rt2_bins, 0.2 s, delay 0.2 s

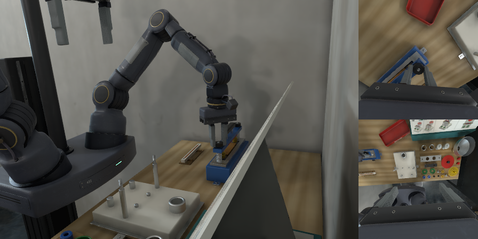R 359 -182 478, 0 0 -100, 0 -100 0, 110. L 497 194 136, -2 0 -100, -74 -67 1, 28. Base. Camera 764 -595 445, -44 86 -26, 90 44 -7

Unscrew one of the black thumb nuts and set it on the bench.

0 128 128 128 128 128 128 0 128 128 128 128 128 212 212 128 128 128
